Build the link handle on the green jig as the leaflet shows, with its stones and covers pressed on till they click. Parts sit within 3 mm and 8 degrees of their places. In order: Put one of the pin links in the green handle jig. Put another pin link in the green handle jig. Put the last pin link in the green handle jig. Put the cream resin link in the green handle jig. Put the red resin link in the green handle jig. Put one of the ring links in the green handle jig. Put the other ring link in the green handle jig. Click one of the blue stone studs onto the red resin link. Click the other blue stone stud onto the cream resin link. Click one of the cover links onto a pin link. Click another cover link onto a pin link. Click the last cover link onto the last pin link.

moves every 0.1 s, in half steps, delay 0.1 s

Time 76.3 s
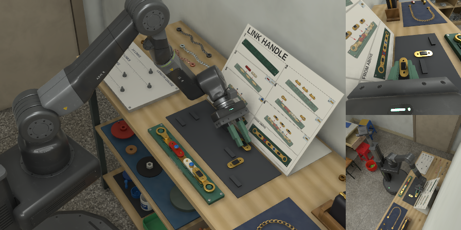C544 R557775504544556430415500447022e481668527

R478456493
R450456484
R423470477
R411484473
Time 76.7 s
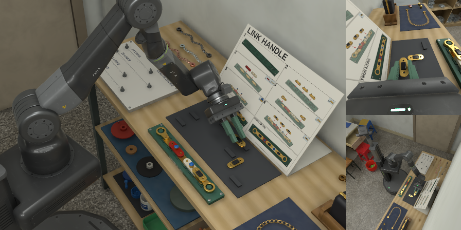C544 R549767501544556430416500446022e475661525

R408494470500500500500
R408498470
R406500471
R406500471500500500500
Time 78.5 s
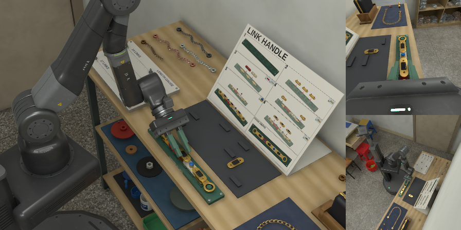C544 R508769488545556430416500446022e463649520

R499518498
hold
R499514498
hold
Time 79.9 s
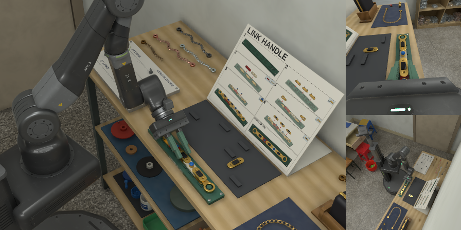C544 R508771488545556430416500445022e465650520

hold
hold
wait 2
R499480498504500499500
R506464498508498499500
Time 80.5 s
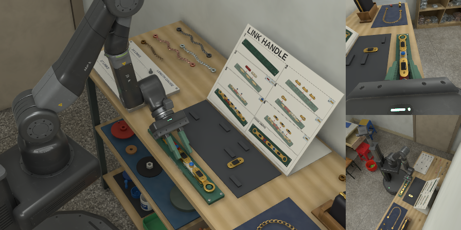C544 R508771488545556430416500445031e465650520

R514466497514492508500
R524480495518486519500
R531490497520480525500
R533498498520474527500
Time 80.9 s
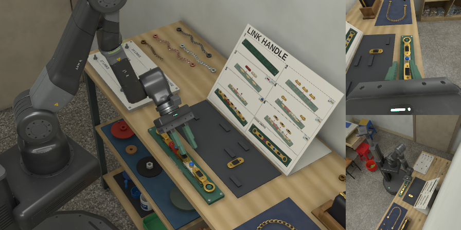C544 R513765487545567441421499439031e456642512

R533500498522468524500
R533500498520464520500
R533498498518462515500
R534498500517460511500
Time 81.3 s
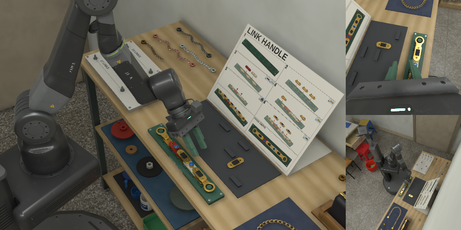C544 R521765487543582463439497421031e452638503

R534500500517458506500
R532500501516456503500
R532498499512456498500
R530498500511456496500
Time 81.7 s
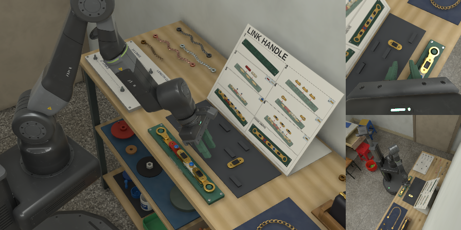C544 R529765487547587488467505406031e452637495

R526498501510460492500e513506483
R524494502507464489500
R522496502505464485500
R525498499504462482500
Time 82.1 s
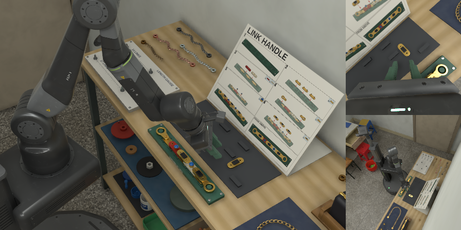C544 R535765487553584509497513401031e455638490

R530496500504458475500
R530494502502458471500
R528498500499460468500
R528500500497462463500
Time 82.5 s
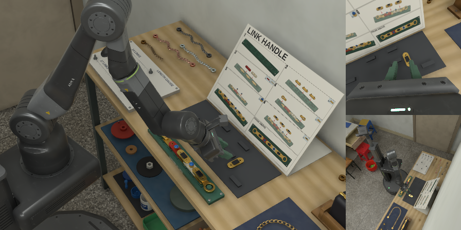C544 R541764487562573529530512405031e461642484

R527504499497466463500
R521516499497474474500
R513526501498484484500
R505524502499492492500
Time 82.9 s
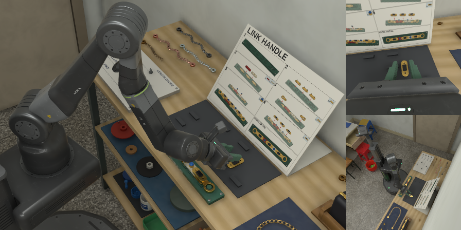C544 R547767487569558543552501415031e469650478

R500518500
R498510501
hold
hold
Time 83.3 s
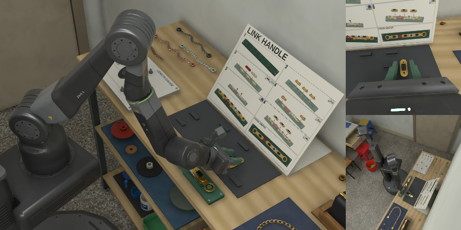C544 R547771487569557544554500416031e474654476

R498500501
R501514502
R503526503
R501524502
R499516503
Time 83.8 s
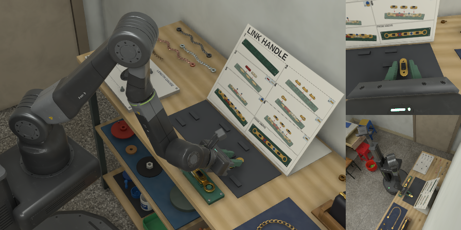C544 R548774487569557544554500416031e476656476

R498506501
hold
R498498501501498502469
hold
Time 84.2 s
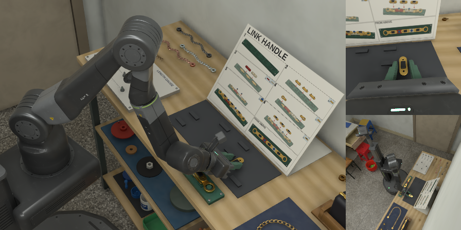C544 R548776487569557544554500416031e478658476

R498498501500500500500
hold
hold
hold
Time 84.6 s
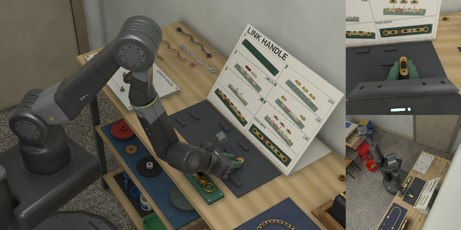C544 R548776487569557545554500416022e478658476

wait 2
R496476501499500498500
R494452502499502498500
R485438506501510504500
R476440509503518514500
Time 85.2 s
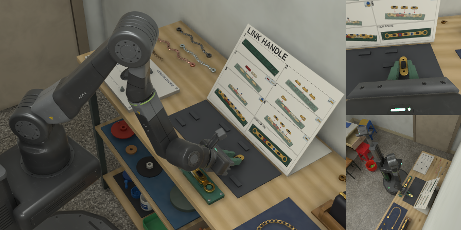C544 R548771487569557544554500416022e474654477

R466460512505528526500
R461484514507536536500
R457496516507540538500
R455500517505542537500
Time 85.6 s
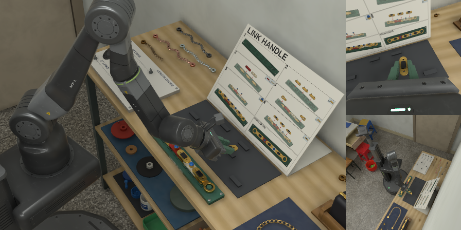C544 R541763490566568533535511407022e461643484

R455500517501546532500
R453500517500548528500
R453502517498548524500
R453502517495546521500
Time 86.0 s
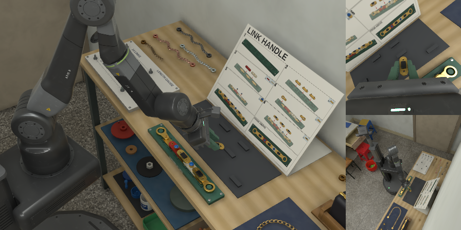C544 R531763493555582513497517402022e452637493

R455502517493542515500
R461500514493540509500
R461500514491540503500
R454502515488542502500
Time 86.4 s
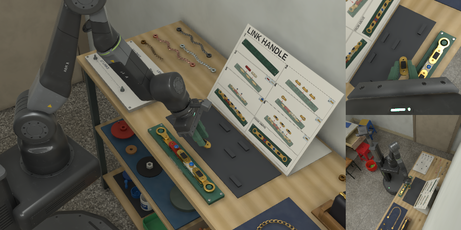C544 R522763496546588492464511407022e446634500

R451500518485544499500
R449498519483542494500
R449498519481540488500
R451500518477538483500
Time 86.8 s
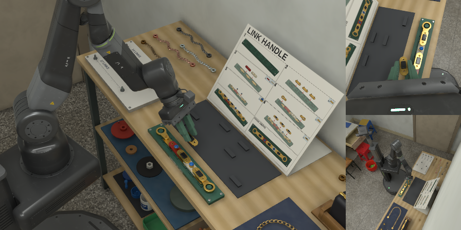C544 R512763500541585468436502423022e444634508

R451500518475532479500
R451500518474526475500
R455506517474520475500
R467518514476512481500
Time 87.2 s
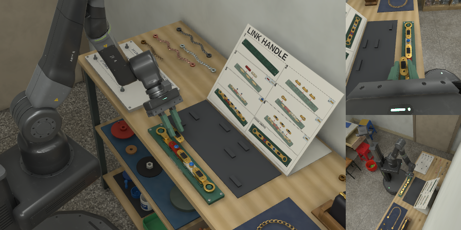C544 R501763504543570443419501441022e445638522

R478526510481506490500
R489526504489504498500
R496518500
hold
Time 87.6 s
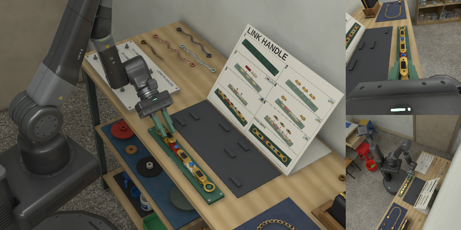C544 R496767506545557431416501446022e450646535

hold
hold
R499500498
R499502498
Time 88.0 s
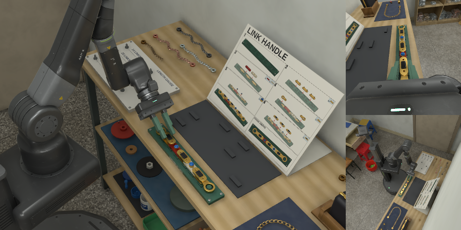C544 R496768506545557431416500446022e451647536

R500506500
R500510500
R499516498
R499518498
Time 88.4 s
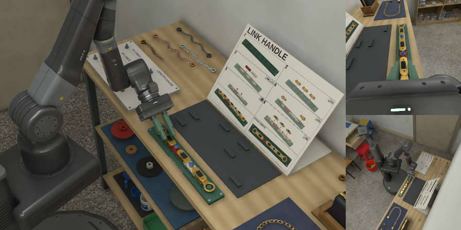C544 R497770506545557431416500446022e452648537

R499518498501500502500
hold
hold
R499502498
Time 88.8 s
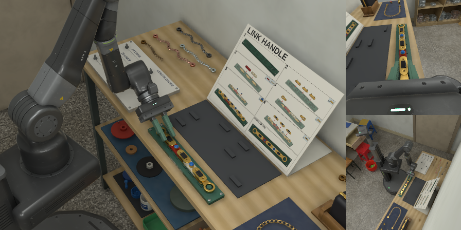C544 R496771506545556430416500446022e454650538

R497496499503500501510
R497494499501500502509
hold
hold
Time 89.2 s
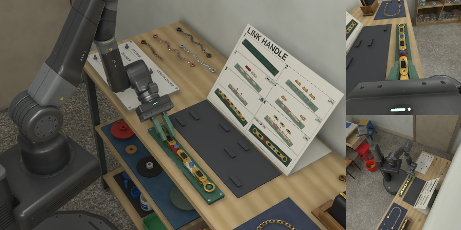C544 R496771506544557431416500446022e453649537

hold
hold
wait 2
R500474500
R499444503502500499539
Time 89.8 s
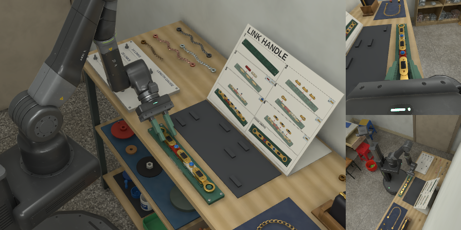C544 R496771506544557431416499446031e453649537

R490420512
R480410527
R468416546
R458432560
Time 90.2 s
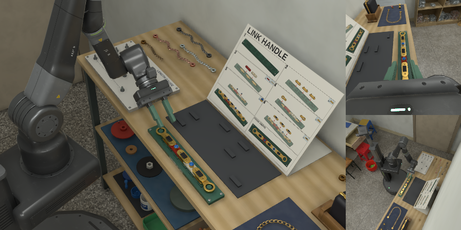C544 R495755509544558431416500446046e438638529

R459452562
R465470551
R481486528498500501500
hold
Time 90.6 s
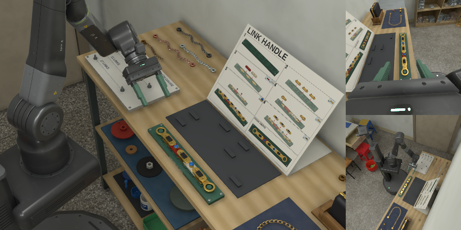C544 R486743522545557431416500446070e425633528

hold
hold
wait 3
R501500497
hold
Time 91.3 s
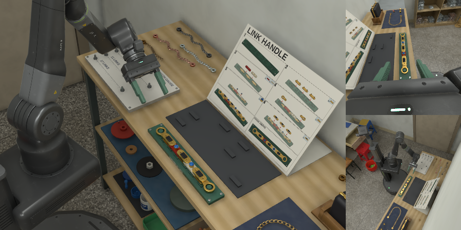C544 R485743523544557431416500446070e425633528

hold
hold
hold
hold
